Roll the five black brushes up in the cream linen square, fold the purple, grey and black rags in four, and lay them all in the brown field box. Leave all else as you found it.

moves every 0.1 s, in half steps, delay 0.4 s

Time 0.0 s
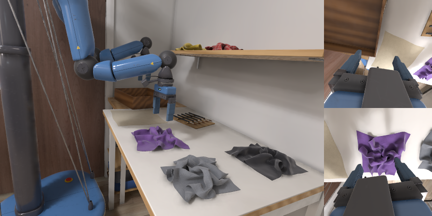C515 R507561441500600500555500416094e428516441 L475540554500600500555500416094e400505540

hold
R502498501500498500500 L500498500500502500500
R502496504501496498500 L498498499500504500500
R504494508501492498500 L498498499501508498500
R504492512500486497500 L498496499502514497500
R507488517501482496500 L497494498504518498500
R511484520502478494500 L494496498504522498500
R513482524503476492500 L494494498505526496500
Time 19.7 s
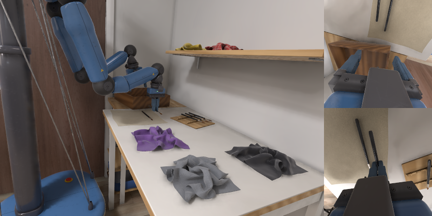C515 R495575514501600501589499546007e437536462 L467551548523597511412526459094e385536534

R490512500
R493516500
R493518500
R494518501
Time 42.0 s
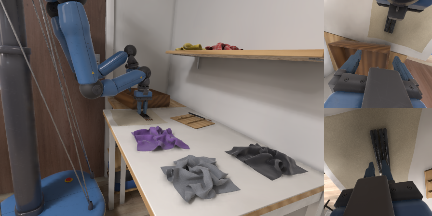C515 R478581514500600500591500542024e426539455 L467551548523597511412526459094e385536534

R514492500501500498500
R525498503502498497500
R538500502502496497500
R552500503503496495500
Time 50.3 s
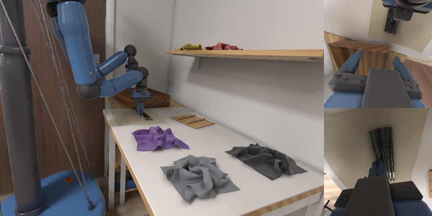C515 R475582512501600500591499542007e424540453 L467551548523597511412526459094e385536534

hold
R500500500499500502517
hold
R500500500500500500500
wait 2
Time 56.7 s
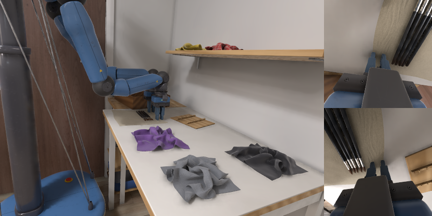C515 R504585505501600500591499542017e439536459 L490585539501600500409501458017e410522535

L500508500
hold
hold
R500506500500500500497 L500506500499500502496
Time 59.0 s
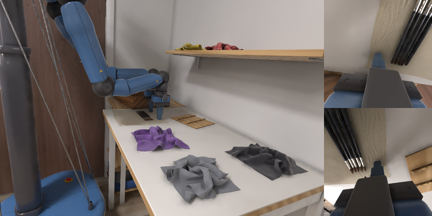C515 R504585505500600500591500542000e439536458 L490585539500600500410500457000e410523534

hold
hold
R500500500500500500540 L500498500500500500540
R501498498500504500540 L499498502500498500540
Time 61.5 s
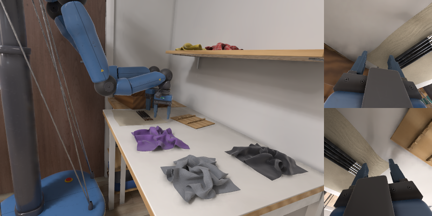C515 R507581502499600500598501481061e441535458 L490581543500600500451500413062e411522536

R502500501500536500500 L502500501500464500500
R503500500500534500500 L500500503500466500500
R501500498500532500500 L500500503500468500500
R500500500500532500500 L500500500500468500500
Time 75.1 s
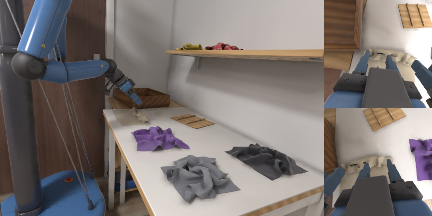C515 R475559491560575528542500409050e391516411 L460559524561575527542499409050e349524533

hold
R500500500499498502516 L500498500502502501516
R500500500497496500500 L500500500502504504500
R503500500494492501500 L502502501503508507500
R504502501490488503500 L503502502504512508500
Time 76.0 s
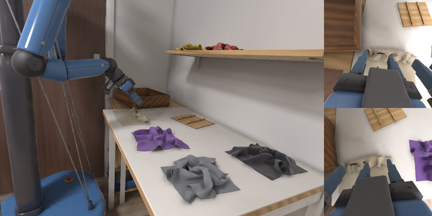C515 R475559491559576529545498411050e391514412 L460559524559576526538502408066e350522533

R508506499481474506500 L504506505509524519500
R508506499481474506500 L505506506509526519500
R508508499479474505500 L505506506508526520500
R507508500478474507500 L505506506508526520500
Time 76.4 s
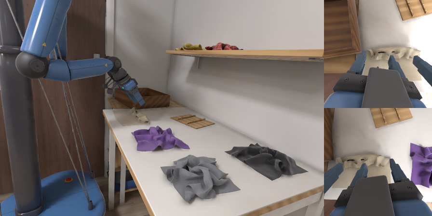C515 R477560491552581528557491418066e391516417 L461560525555580522525509404066e352522532

R507506500478474507500 L504506505511526520500
R508506499479472505500 L504506505511526520500
R507506500481474506500 L504506505509526519500
R507506500481476506500 L504506505507524517500
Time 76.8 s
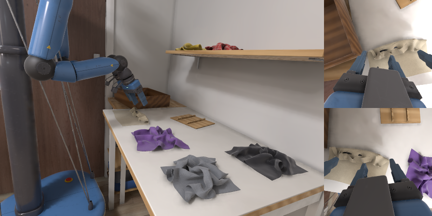C515 R479562491543587525573483434066e394518423 L462562526547587517504517402066e357522531

R506506502484476506500 L504506505506524516500
R505506503487476505500 L502506504504524515500
R505506503488476506500 L504504501502524514500
R504506505490474507500 L506506502502526511500
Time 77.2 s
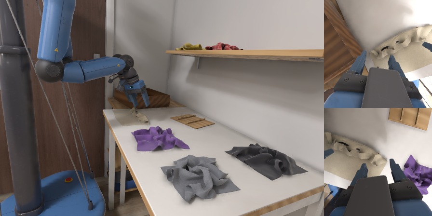C515 R480563491535592519585477453066e399520429 L463563528537592515481523405066e363522530

R502506504490472507500 L506506502500528510500
R502506504491472506500 L504506501499528512500
R504506505493472507500 L506506499501528513500
R503506507491472509500 L506506499501528513500
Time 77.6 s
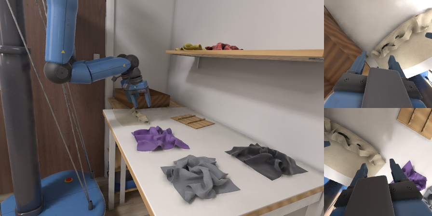C515 R481565492527595514593477473066e404521433 L464565528528595512461523411066e369521530

R503508507490472507500 L506508499501528513500
R504508505490472507500 L507508500501528513500
R504506505490474507500 L506508499499526512500
R501506506491476506500 L506506499500524510500
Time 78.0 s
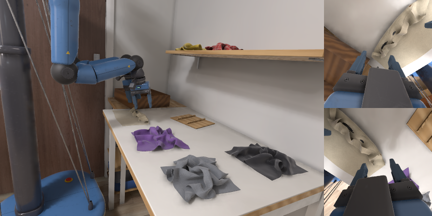C515 R482566492520597513598480492066e409522437 L465566529523597508443520420066e374520530

R503508507493476507500 L506506499500524510500
R501508506493478507500 L506506499500522510500
R503508507494480505500 L504508498501520508500
R501508506495482504500 L504508498500518507500
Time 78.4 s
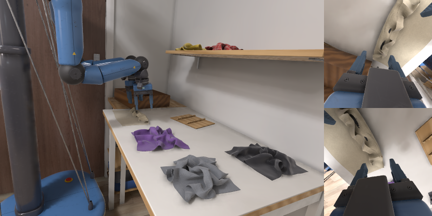C515 R483568494512599509598487515066e414522441 L467568528515599504426514434066e379519530

R502508504495486504500 L504510498500514507500
R501508506495488504500 L506510499499512504500
R500512507497494505500 L504510498498506506500
R500514507497498505500 L502514497497502508500
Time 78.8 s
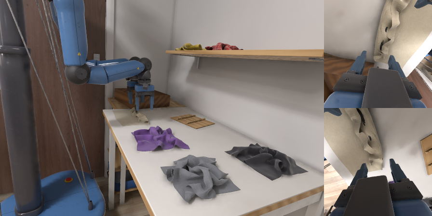C515 R483570495505600504594494534066e418522444 L468570528507600502414507450066e384517530

R497516508495500507500 L505516496498500506500
R497516508497500508500 L505514496497500505500
R498512506 L502512497497500505500
R499508504499500502500 L501508498
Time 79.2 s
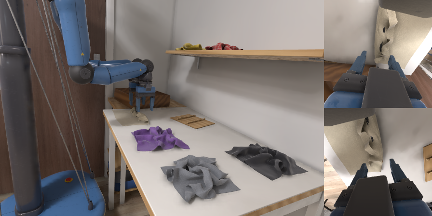C515 R484572497502600501591498542066e420522446 L469572528502600501409502458066e388516530

L501504498
hold
hold
hold
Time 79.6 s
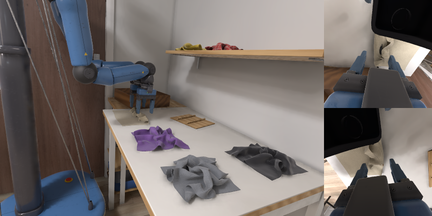C515 R483575498497600499590503542066e423522448 L470575527498600499409498458066e391515530

R500506500 L497506500
R499514502 L497514500
R497520500502500501500 L496520499
R496522502 L497522498
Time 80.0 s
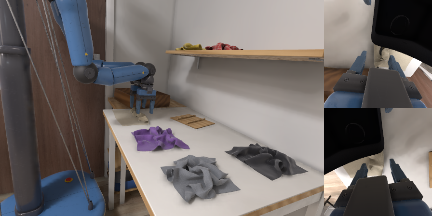C515 R483576498497600498590503542066e423521449 L470576527497600499409497458066e392515530

R497520500 L497522498
R499516502 L498516499499500502500
hold
R500502500
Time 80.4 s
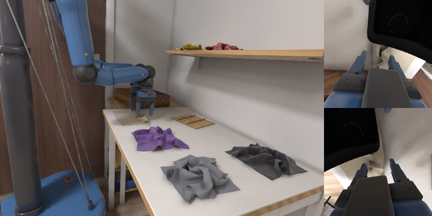C515 R483579499497600499590504542066e423522448 L470579527497600499409497458066e391515530

hold
hold
hold
L500502500
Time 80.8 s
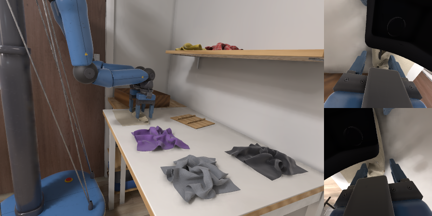C515 R483583499497600499590504542066e423522449 L469582526496600498409496458066e392515530

R500502500 L500504500
L500504500
R500502500
L500502500
R500504500 L500504500
R500504500 L498504499
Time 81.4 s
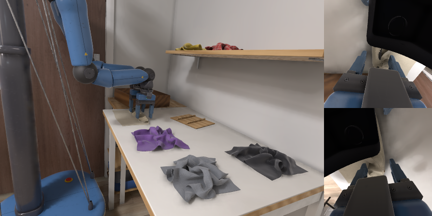C515 R483583499497600499590504542066e423522448 L469583526496600498409496458066e392515530

L498504499
R500502500
L500502500
R498502499
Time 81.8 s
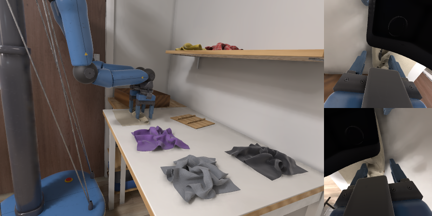C515 R483583499497600499590504542066e423522448 L469584526496600498409496458066e392514530

hold
hold
hold
hold
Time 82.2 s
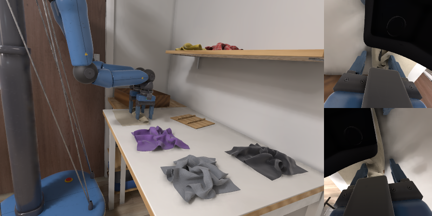C515 R483584499497600499590504542066e423522449 L469584526496600498409496458066e392514530

R500502500 L500502500
R500504500 L500506500
R500504500 L500508500
R500504500 L500506500
R500504500
hold
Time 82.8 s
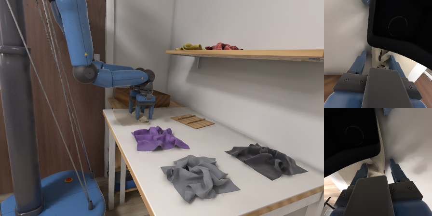C515 R482584499497600499590504542066e423522448 L469584526496600498409496458066e392514530

R500504500
R500504500499500502496 L498506499500500500496
hold
hold
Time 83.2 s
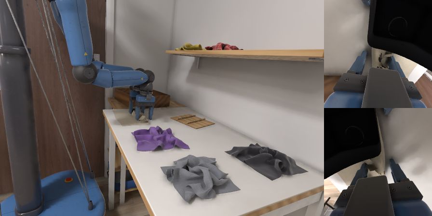C515 R482585499497600499590503542066e423521448 L469585526497600498409497458065e392514530

R500502500
hold
hold
R500504500500500500496 L497506500499500502496
R498504499
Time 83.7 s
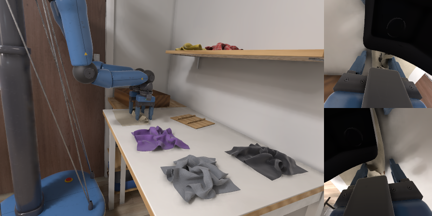C515 R482585499497600499590503542066e423522449 L469585526498600499409498458062e392515530

R494502498500500503496 L494504498499500502496
R494502498 L492504497
R492502497500500500496 L491506496499500502496
L491506496
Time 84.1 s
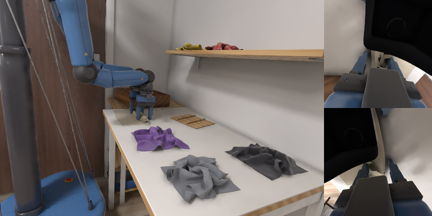C515 R483585499497600499591503542058e423522449 L469585526498600499409497458058e392515530

R492502497499500502496 L491504496500500503496
R495502497 L491504496
R495502497500500500496 L492504497499500502496
R492502497 L491506496
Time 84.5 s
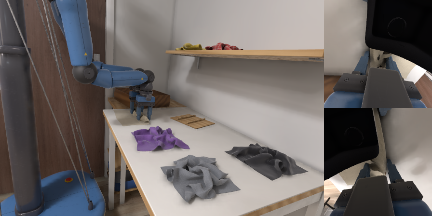C515 R482585499497600499590503542051e422522448 L469585526498600499409497458051e391515530

R494502498502500501496 L491506496499500502496
R495502497 L491506496
R495504497500500500496 L492504497500500500496
R494504498 L492506497
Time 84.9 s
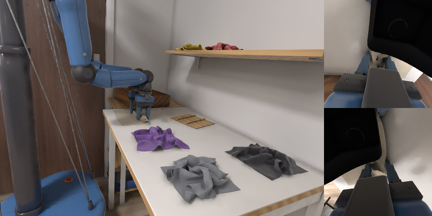C515 R481585498497600499590503542043e421522447 L468585526497600499410497457044e390515530

R494502498500500500496 L494506498499500502496
R495502497 L492506497
R497504498500500500496 L492504497500500500496
R497502498 L492504497
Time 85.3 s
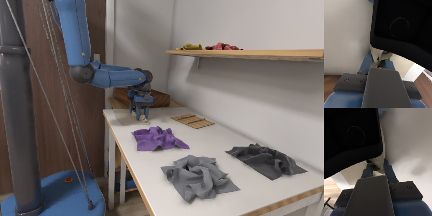C515 R480585498497600499590503543035e421522447 L466585525497600499410497457036e389516530

R495502497500500500496 L494506498500500500496
hold
R498504499500500500496 L497506500500500500496
R500504500 L497506500
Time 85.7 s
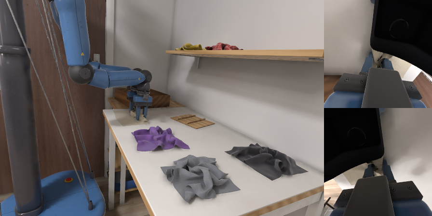C515 R478585497496600499590504543028e420522446 L465585524497600498410496457029e388516529

R500504500500500500496 L497506500500500500496
hold
hold
hold
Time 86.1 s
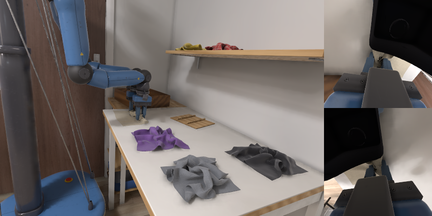C515 R478585497496600499590504543021e419522445 L465585524497600498410497457025e387516529

hold
hold
hold
hold
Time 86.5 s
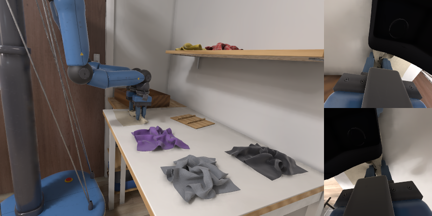C515 R478585497496600499590504543020e419522445 L465585524497600498410497457025e387516529

hold
hold
hold
hold
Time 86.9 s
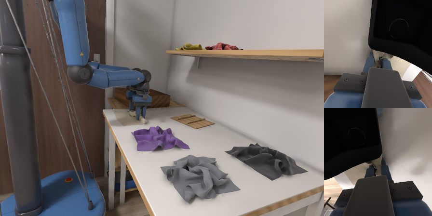C515 R478585497496600499590504543020e419522445 L465585524497600498410497457025e387516529

R503504500500500500496
hold
hold
hold
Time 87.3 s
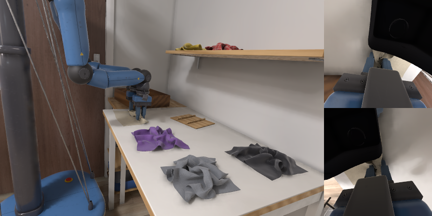C515 R478585497496600499590504543020e419522445 L465585524497600498410497457025e387516529

R500506500498500499506
hold
hold
hold
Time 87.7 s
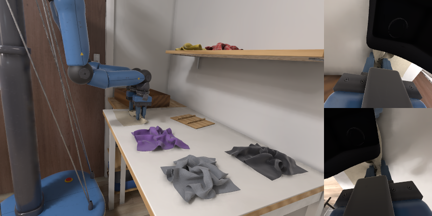C515 R478585497496600499590504543019e419522446 L465585524497600498410497457024e387516529

R503506500500500500506
hold
R503504500502500497500 L499504502501500498500
R504502501503500492500 L502502504503500495500
